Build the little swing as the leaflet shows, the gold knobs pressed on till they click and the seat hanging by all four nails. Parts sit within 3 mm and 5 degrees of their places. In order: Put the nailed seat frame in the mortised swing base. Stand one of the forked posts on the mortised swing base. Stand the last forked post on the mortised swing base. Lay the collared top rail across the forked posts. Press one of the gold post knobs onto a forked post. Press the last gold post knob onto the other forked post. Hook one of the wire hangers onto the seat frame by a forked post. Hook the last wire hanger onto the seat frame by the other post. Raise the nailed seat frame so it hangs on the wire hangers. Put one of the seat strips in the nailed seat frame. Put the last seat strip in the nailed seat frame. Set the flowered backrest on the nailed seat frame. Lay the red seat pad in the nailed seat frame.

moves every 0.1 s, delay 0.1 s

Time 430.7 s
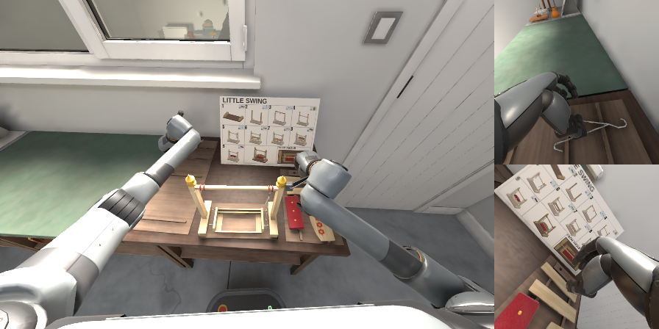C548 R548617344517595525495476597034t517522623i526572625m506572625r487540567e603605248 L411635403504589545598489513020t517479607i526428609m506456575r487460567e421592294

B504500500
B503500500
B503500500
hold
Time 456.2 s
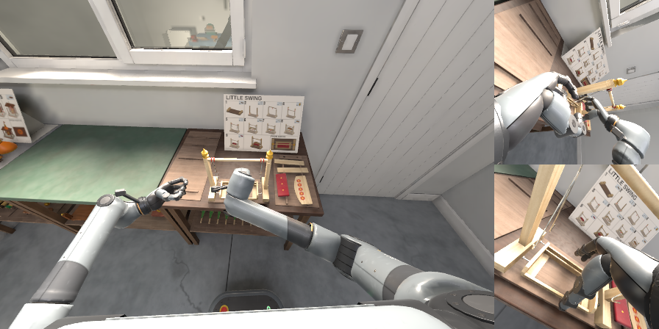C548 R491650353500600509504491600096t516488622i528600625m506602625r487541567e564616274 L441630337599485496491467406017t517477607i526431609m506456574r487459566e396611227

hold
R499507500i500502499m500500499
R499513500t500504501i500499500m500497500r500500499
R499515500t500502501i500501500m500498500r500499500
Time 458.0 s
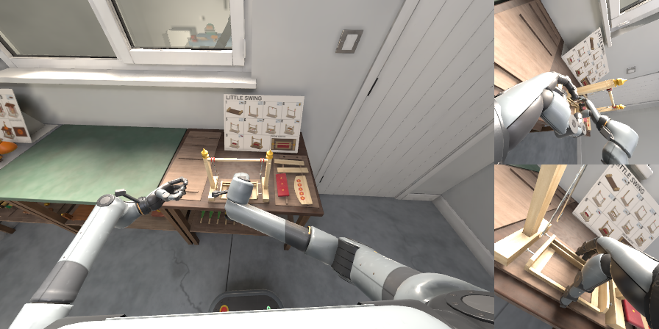C548 R490658353500600508504492600082t517496624i528595625m506595624r487541567e563617272 L441630337599485496491467406017t517477607i526431609m506456574r487459566e396611227

Rt500495499i500496500m500495500
Ri500495500m500495500
Ri500495500m500495500
Ri500495500m500495500
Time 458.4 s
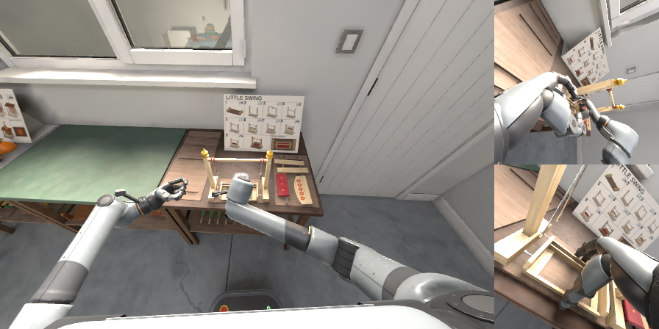C548 R490658353500600508504492600082t517491623i527589625m506589624r487541567e563617272 L441630337599485496491467406017t517477607i526431609m506456574r487459566e396611227

Ri500499500m500499500
Rt500508502i500499500m500499500r500500499
Rt500515503i500496500m500496499r500500497
Rt500519504i500493500m500493499
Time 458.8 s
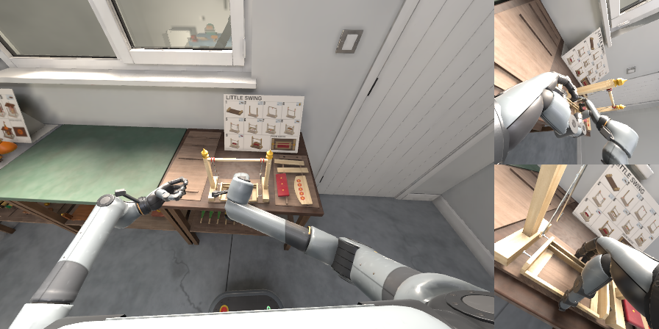C548 R490658353500600508504492600079t517491623i527588625m506587625r487541566e563617272 L441630337599485496491467406017t517477607i526431609m506456574r487459566e396611227

Ri499492500m500492499r500500497
Rt501517503i499491500m500491499r500500497
Rr500500497
Rr500500497
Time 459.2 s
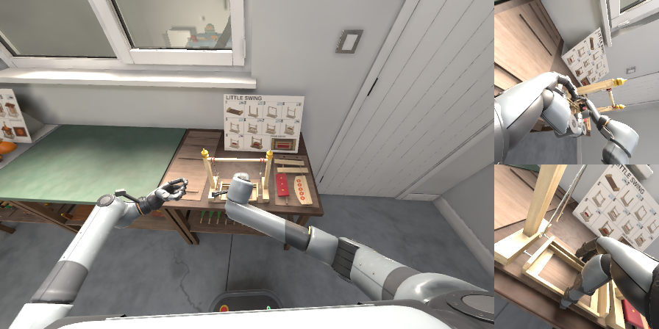C548 R490658353500600508504492600078t516493624i527587625m506587624r487541562e563617272 L441630337599485496491467406017t517477607i526431609m506456574r487459566e396611227

hold
Rr500501497
R500498501
R500495501
R499494503499500500500r500501498
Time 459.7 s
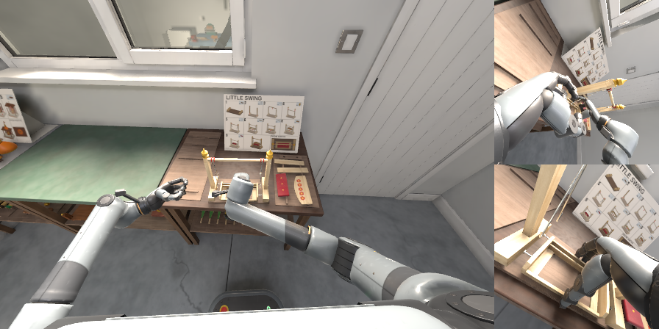C548 R491658353500600508504492600077t516493624i527587625m506587624r487542558e563617273 L441630337599485496491467406017t517477607i526431609m506456574r487459566e396611227

R499495505499499500500
R499496504499499500500
R500497503
R500498502
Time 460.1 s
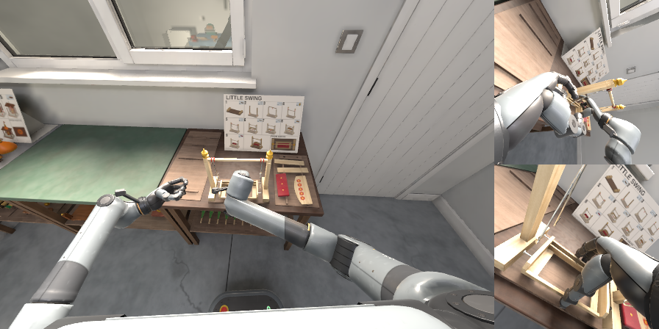C548 R490656355500600507503493600077t516493624i527587625m506587624r486542556e562616274 L441630337599485496491467406017t517477607i526431609m506456574r487459566e396611227

hold
R500499501
hold
hold
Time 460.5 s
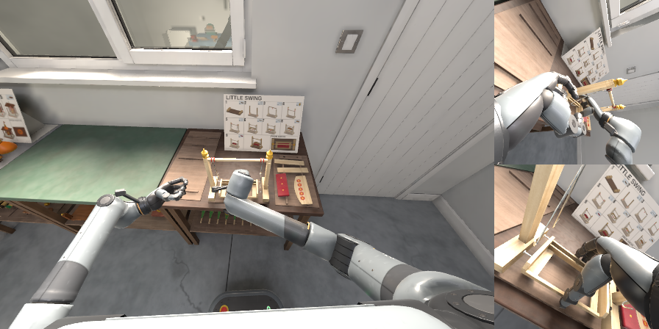C548 R490655355500600507503493600077t516493624i527587625m506587624r486542556e562616274 L441630337599485496491467406017t517477607i526431609m506456574r487459566e396611227

hold
R496495499500500498500e497497506
R492490499500500496500
R492489500500500494500
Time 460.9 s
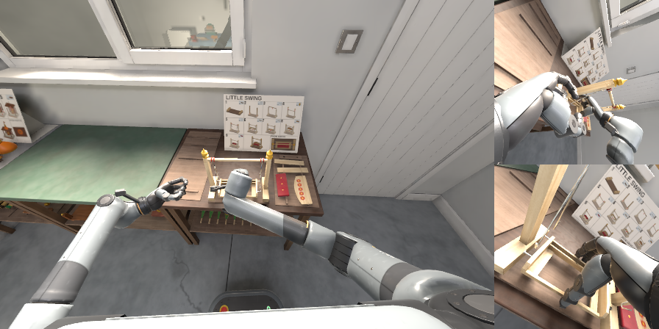C548 R488653355503600507503493600077t516493624i527587625m506587624r486542556e560615276 L441630337599485496491467406017t517477607i526431609m506456574r487459566e396611227

R495490500500500493500
R497491500500500493500
R499492500500500492500
R500493500500500492500
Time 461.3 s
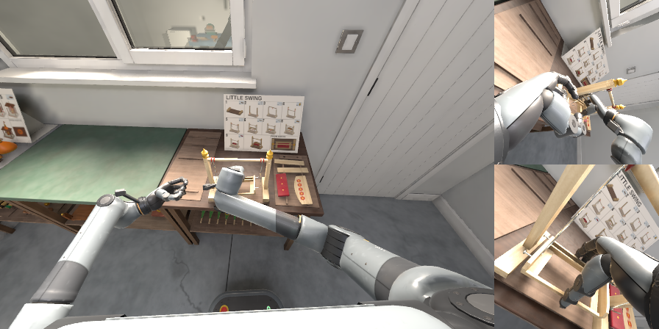C548 R487649355514599506503493600077t516493624i527587625m506587624r486542556e556613280 L441630337599485496491467406017t517477607i526431609m506456574r487459566e396611227

R500493500500499492500
R503495500500499494500
R508496500500500496500
R512498500
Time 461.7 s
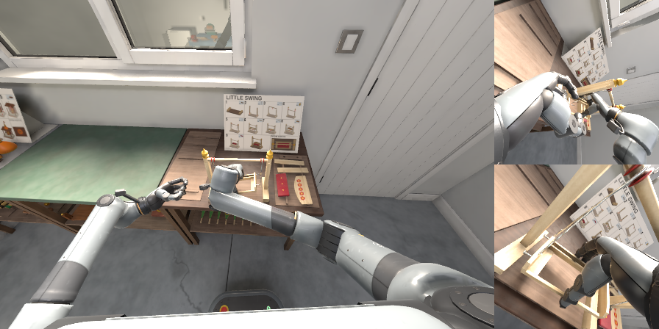C548 R489647355523597506501493600077t516493624i527587625m506587624r486542556e555611282 L441630337599485496491467406017t517477607i526431609m506456574r487459566e396611227

R513499500
R510497499500500503500
R506495500500500506500
R503494500500500508500
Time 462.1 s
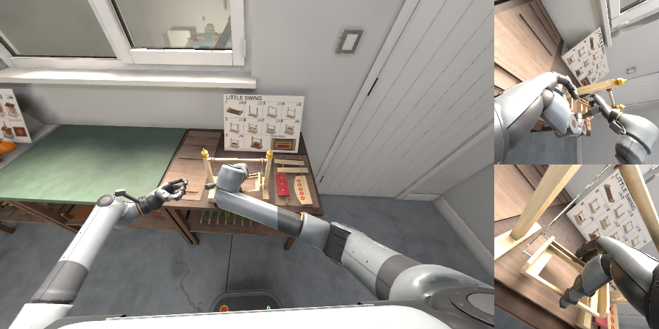C548 R493646355519598506502493600077t516493624i527587625m506587624r486542556e560612280 L441630337599485496491467406017t517477607i526431609m506456574r487459566e396611227

R502493500500500508500
R502493500500500507500
R501494500500500507500t501515503e509501497
R500494500500500508500
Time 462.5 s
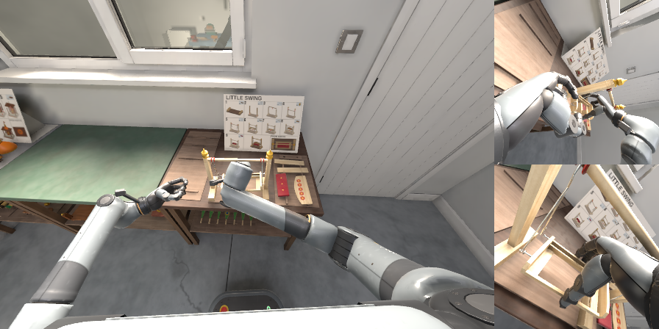C548 R493643355508599507502493600078t516493624i527587625m506587624r486542556e563613278 L441630337599485496491467406017t517477607i526431609m506456574r487459566e396611227

R500493500500501508500
R494496500
R489499500
R489499500
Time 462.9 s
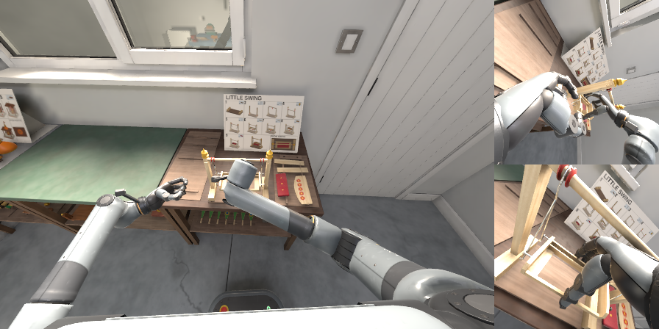C548 R491641355501600507503493600078t517493624i527587625m506587624r486542556e562614277 L441630337599485496491467406017t517477607i526431609m506456574r487459566e396611227

R494500500500500500500
R500500499
R504500499
hold
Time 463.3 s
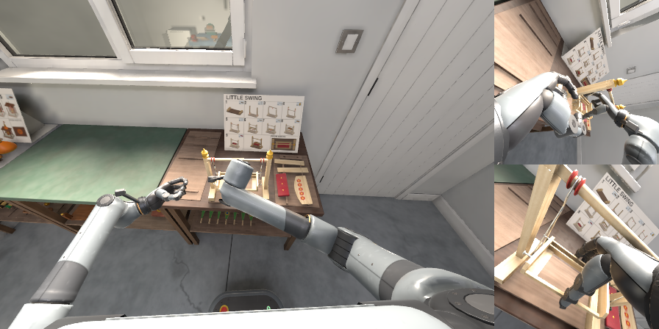C548 R490641355501600507503493600078t517493624i527587625m506587624r486542556e562614277 L441630337599485496491467406017t517477607i526431609m506456574r487459566e396611227

R502500500
hold
hold
hold
R500503500499499501500
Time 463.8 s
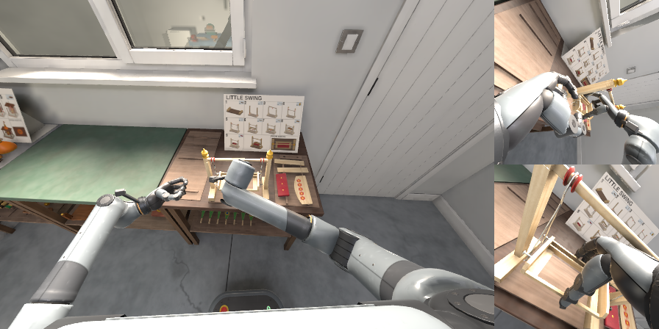C548 R491641355501600507503493600078t517493624i527587625m506587624r486542556e562614277 L441630337599485496491467406017t517477607i526431609m506456574r487459566e396611227

R500506500
R500508500499500500500
R500507500
R500506500
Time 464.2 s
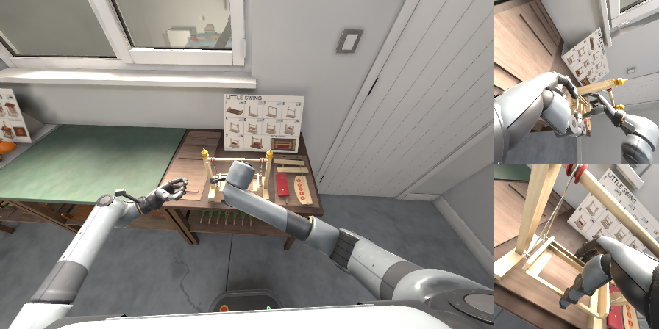C548 R491644355500600505503495600078t517493624i527587625m506587624r486542556e563614276 L441630337599485496491467406017t517477607i526431609m506456574r487459566e396611227

R500505500
R500503500
R500502500
R500502500
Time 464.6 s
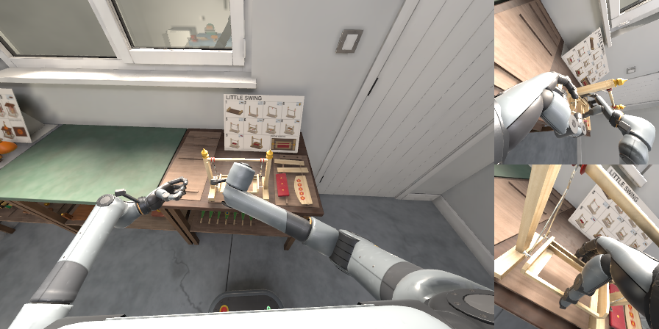C548 R491646355500600505503495600078t517493624i527587625m506587624r486542556e563614276 L441630337599485496491467406017t517477607i526431609m506456574r487459566e396611227

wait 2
Rt501512503i500494500m500494500
Rt500504501i500498500m500498500
Rt500499500i500501500m500501500
Rt500499500i500501500m500501500
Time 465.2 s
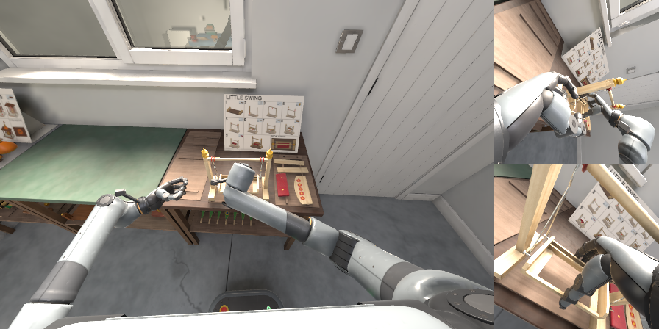C548 R491646355500600505503495600079t517491623i527587625m506587625r486542556e563615276 L441630337599485496491467406017t517477607i526431609m506456574r487459566e396611227

Rt500499500i500502500m500502500
Rt500499500i500503500m500503500
R500498498502500500500t500498500i501507500m500507500r500499502
R499495496504500500500t500498499i501514499m500515500r500499505
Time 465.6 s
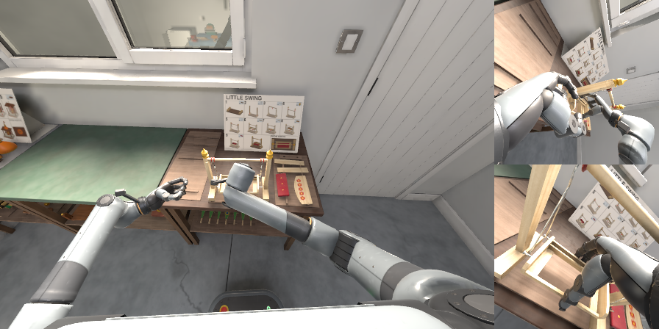C548 R491646355500600506503494600084t517490623i528590625m506590625r486542556e563615276 L441630337599485496491467406017t517477607i526431609m506456574r487459566e396611227

R499493493506500500500t500498499i501513499m500514500r500499505
R500493492509501499500r500499506
R500492491512501499500t500499500r500499505
R499491491514500500500r500499504e511501493
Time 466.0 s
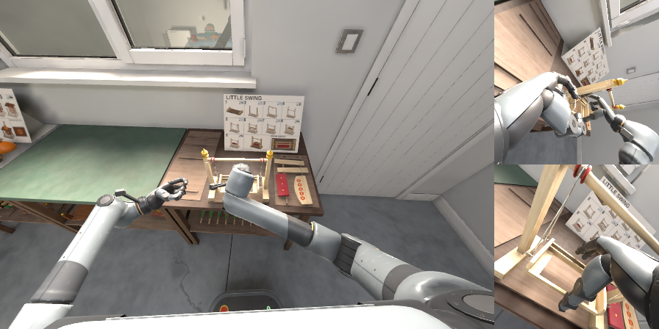C548 R490643353501599517503483598096t516488622i529605624m506605625r487541563e565616273 L441630337599485496491467406017t517477607i526431609m506456574r487459566e396611227

R500492491515500500500t501501500
R501492490514500500500t501502501r500500501
R502491484512500500500r500500501
R504490479509500500500
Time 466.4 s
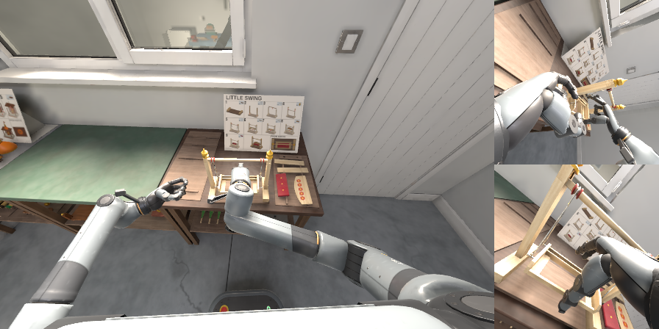C548 R490639349501593538503462593096t517489622i529605624m506605625r487540566e570617268 L441630337599485496491467406017t517477607i526431609m506456574r487459566e396611227

R506490474503500500500
R507491473t500499500e510502489
R504495482
R502498495499500500500
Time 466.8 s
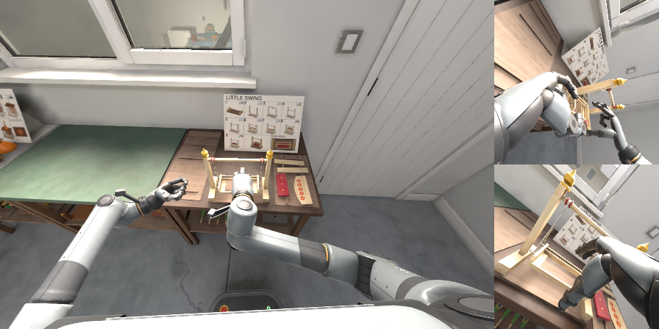C548 R492635338501591543503457590096t517489622i529605624m506605625r487540567e574618264 L441630337599485496491467406017t517477607i526431609m506456574r487459566e396611227

R500500500
hold
R502500498t500505501i499494501m500497500
R512500489499500499500t500510501i499488501m500492500
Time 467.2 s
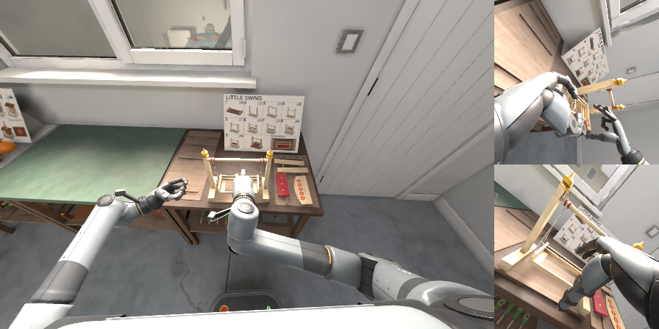C548 R493635338501591542503458591096t517489622i529604624m506605625r487540567e574618263 L441630337599485496491467406017t517477607i526431609m506456574r487459566e396611227

R524500480498501499500t500513501i499486500m500488500
R538506480497501500500i499489500m500488500
R550512485496500500500i499489500m500488500e547484473
R555515493495500500500i499488500m500488500e550476475
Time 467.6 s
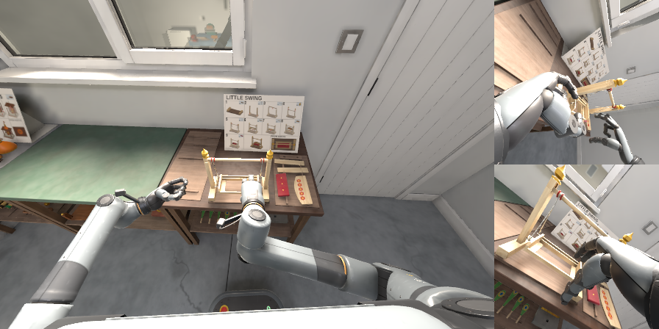C548 R505637330502592538503462592070t517503626i527588625m506592625r487540567e589614253 L441630337599485496491467406017t517477607i526431609m506456574r487459566e396611227

R554517500494500500500t499503498i499495500m500488500e545472478
R553517510493500500500t499509499i500495500m500495500e539470485
R551516519492500500500t500511500m500495500e532471493
R545513530491500500500t500501500i500498500m500498500e522474505
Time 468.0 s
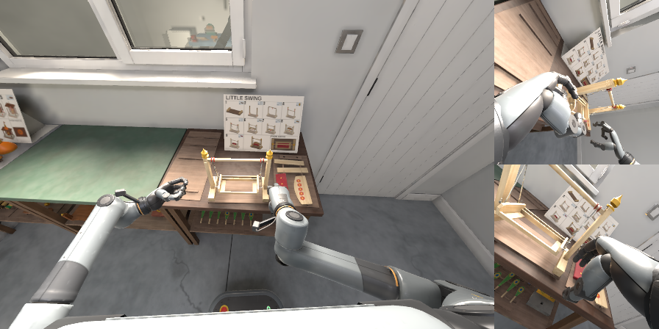C548 R529644331501596529503471596054t517509623i526579625m506580625r487540567e606602246 L441630337599485496491467406017t517477607i526431609m506456574r487459566e396611227

R539508539491500500500t500504500i500496499m500494499r500500499e514478516
R532503548491500500500t500504500i500499500m500499500r500501500e506483527
R525501553492500500500r500500501e499487534
R518498555492500500500t500503500i500499500m500499500r500500501
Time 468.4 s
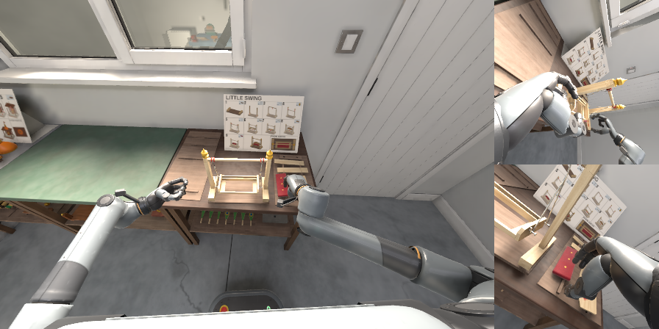C548 R545647349501599516503484599045t517514624i526576624m506576624r487540566e609594257 L441630337599485496491467406017t517477607i526431609m506456574r487459566e396611227

R514497555492500500500i500501500m500501500
R511498554493500500500i500501500
R508501549494500500500
R504506538496500500500
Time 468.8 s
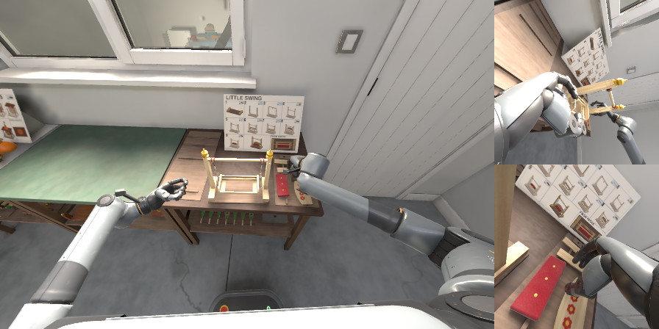C548 R551647372500600504503496600044t517516624i526577625m506577624r487540567e602591274 L441630337599485496491467406017t517477607i526431609m506456574r487459566e396611227

R502511525497500500500
R501514512
R500513503
R500509499
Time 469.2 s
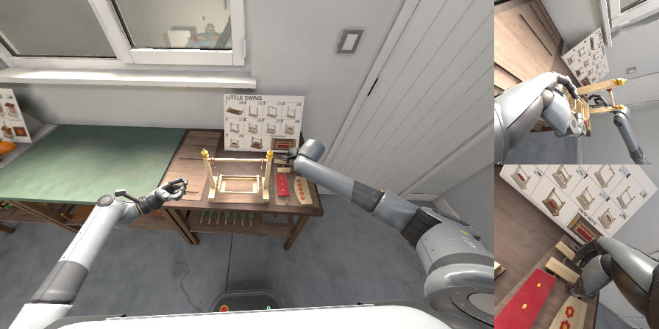C548 R553651382500600500503500600044t517516624i526577625m506577624r487540567e597592279 L441630337599485496491467406017t517477607i526431609m506456574r487459566e396611227

hold
hold
hold
R499506500
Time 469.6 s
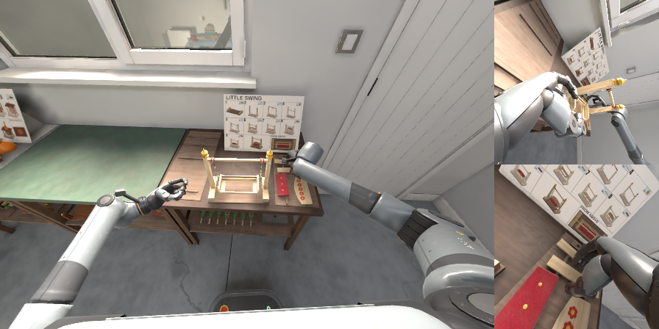C548 R553653382500600500503500600044t517516624i526577625m506577624r487540567e597593279 L441630337599485496491467406017t517477607i526431609m506456574r487459566e396611227

R499511501
R500513501
R500511500500500499500
R500509500e499500501
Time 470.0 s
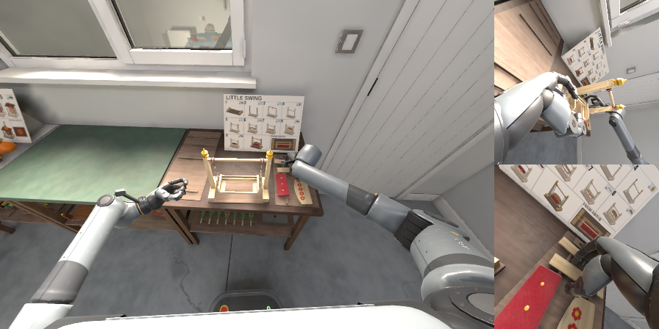C548 R553657382500600500503500600044t517516624i526577625m506577624r487540567e595595279 L441630337599485496491467406017t517477607i526431609m506456574r487459566e396611227

R500506500
hold
hold
R500500500
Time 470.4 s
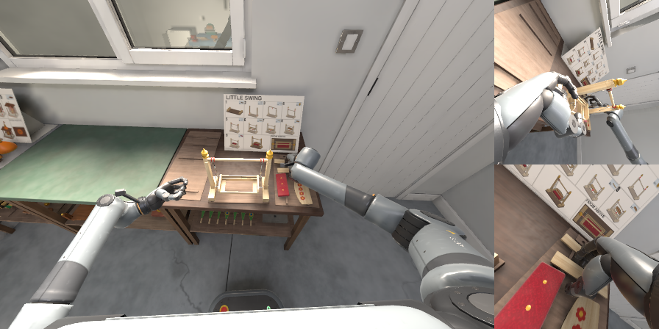C548 R552659382501600500503500600044t517516624i526577625m506577624r487540567e595595280 L441630337599485496491467406017t517477607i526431609m506456574r487459566e396611227

hold
Rt500503500i500497500m500497500
Rt500505500i500495500m500495500
Rt500505500m500495500
Rt500504500i500495500m500495500
Rt500504500i500495500m500495500
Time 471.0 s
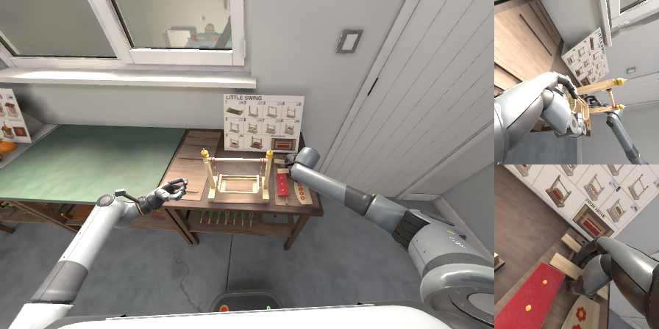C548 R552659382501600500503500600034t517521624i526572625m506572624r487540567e595595280 L441630337599485496491467406017t517477607i526431609m506456574r487459566e396611227

Rt500504500i500495500m500495500
Rt500504500i500495500m500495500
Rt500500499i500499500m500499500
Rt500505499i500498499m500499499r500500499
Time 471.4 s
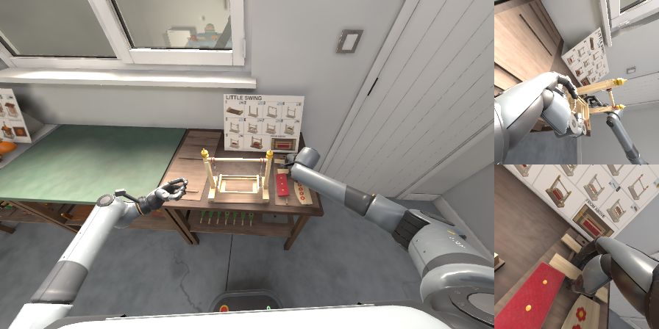C548 R552659382501600500503500600028t517523624i525568625m506567625r487540567e595595280 L441630337599485496491467406017t517477607i526431609m506456574r487459566e396611227

Rt501510498i500497499m500497499r500500497
Rt501513498i500495499m500495498
Rt501511498r500500497
R500498500t501511498i499493499m500494498r500500497
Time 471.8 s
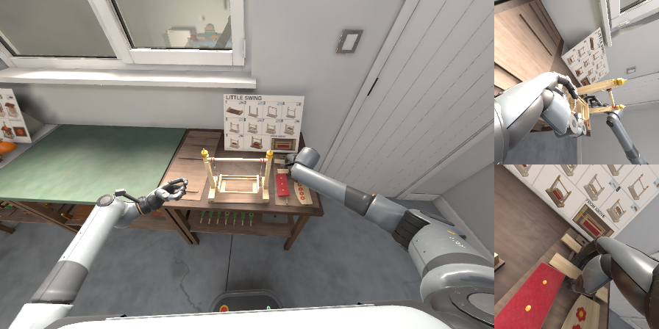C548 R552659382501600500503500600026t517525623i525568625m506568624r487540564e595595280 L441630337599485496491467406017t517477607i526431609m506456574r487459566e396611227

R500496501r500500497
R500494502r500500497
R500492503r500500497
R500489504
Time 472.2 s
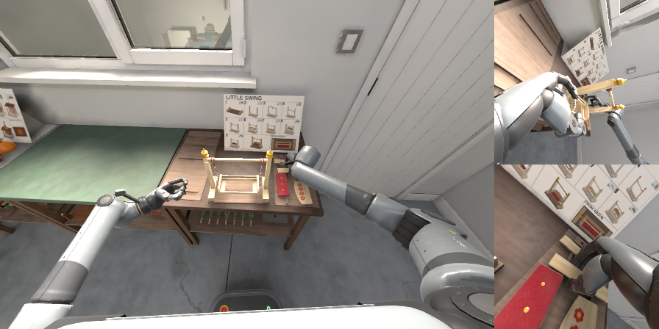C548 R553657383501600500503500600026t517525624i525567625m506567624r487540560e595594280 L441630337599485496491467406017t517477607i526431609m506456574r487459566e396611227

R500487502t501512497r500501497
R500486493
R500485482
R497486467501500500500r500501499
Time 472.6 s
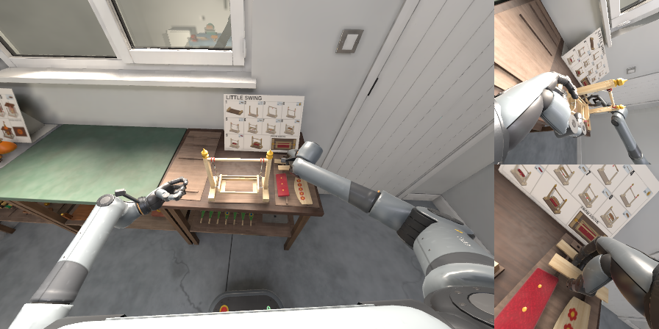C548 R552651380501600500503500600026t517525623i525567625m506567624r487541557e599592278 L441630337599485496491467406017t517477607i526431609m506456574r487459566e396611227

R494488455501500499500
R491491448501500499500e521497471
R486492446501500499500e518497472
R481493447e512501476
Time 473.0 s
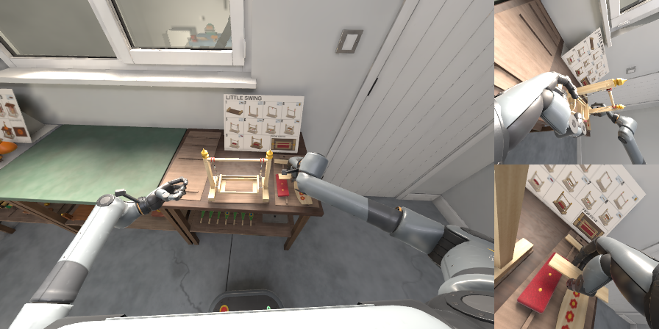C548 R548646359502600503503497600026t517525623i525567625m506567624r487542557e607591266 L441630337599485496491467406017t517477607i526431609m506456574r487459566e396611227

R475493448500500499500e506505481
R469492453501500498500e499510488
R462492458501500498500e491515496
R455492466501500499500e481521506
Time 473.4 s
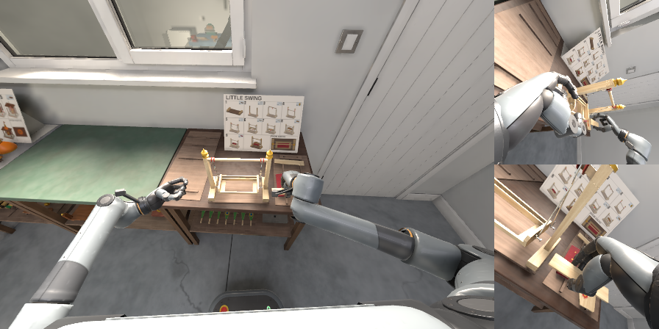C548 R535643338504600505503495600026t517525623i525567625m506567624r487542557e607595260 L441630337599485496491467406017t517477607i526431609m506456574r487459566e396611227

R450491473501500499500e471525514
R446491484501500499500e462526523
R443491493501500499500e454523529
R443493503501499498500e450517531
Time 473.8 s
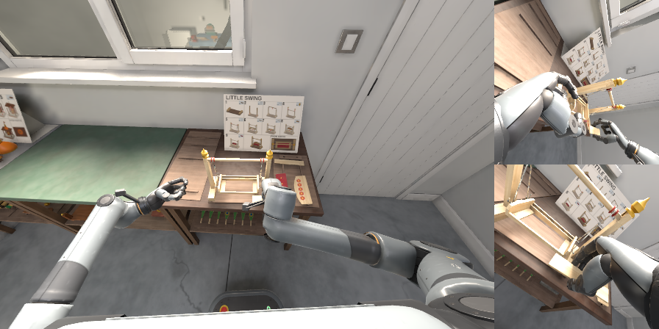C548 R512639331506600507503493600026t517525623i525567625m506567624r487542557e591606269 L441630337599485496491467406017t517477607i526431609m506456574r487459566e396611227

R445494511e449511531
R449496518501500499500e451505529
R456499524502500499500e457499525
R471502525
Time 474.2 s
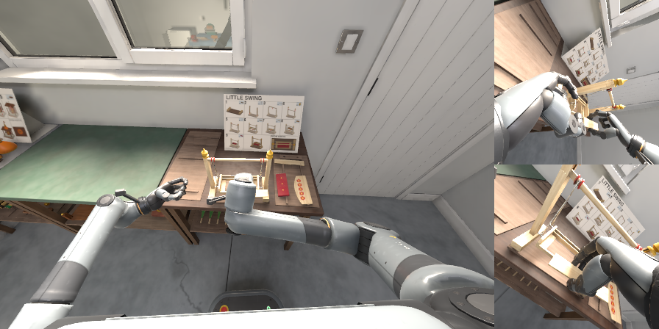C548 R490638339509599509503491600026t517525623i525567625m506567624r487542557e570608282 L441630337599485496491467406017t517477607i526431609m506456574r487459566e396611227

R485504524501499500500
R495504520
R500504515
R501503508
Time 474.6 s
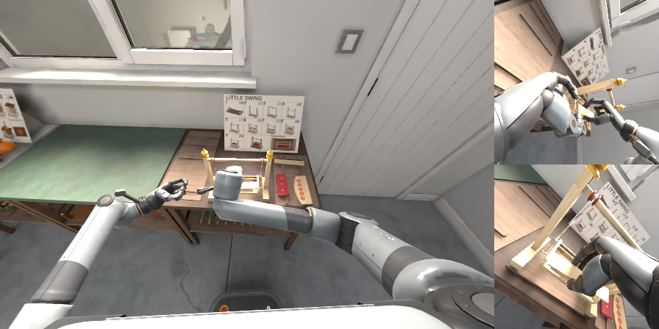C548 R486640347509599510502490600026t517525623i525567625m506567624r487542557e565607286 L441630337599485496491467406017t517477607i526431609m506456574r487459566e396611227

R501501503
R500500501501500500500
hold
hold
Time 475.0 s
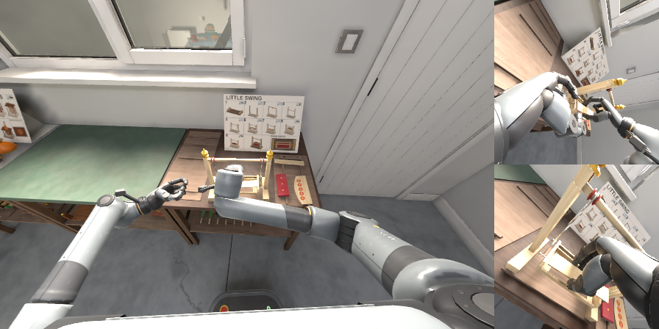C548 R486640349509599510502489599026t517525623i525567625m506567624r487542557e565607286 L441630337599485496491467406017t517477607i526431609m506456574r487459566e396611227

hold
R501502501499500501500
R501505503497501502500
R499506504496501502500
R497504503497500502500
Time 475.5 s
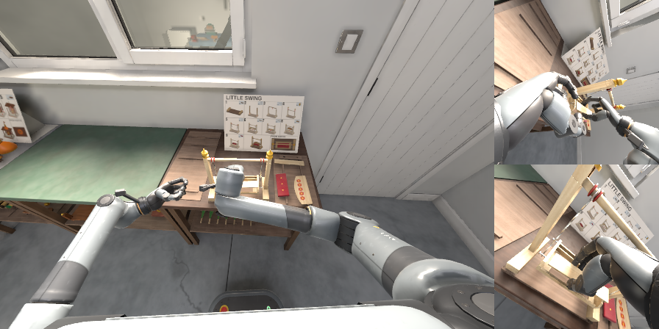C548 R486642349506600507503493600026t517525623i525567625m506567624r487542557e565607286 L441630337599485496491467406017t517477607i526431609m506456574r487459566e396611227

R497504502498500502500
R497505500498500503500
R499504500498500504500
R501503500499500504500
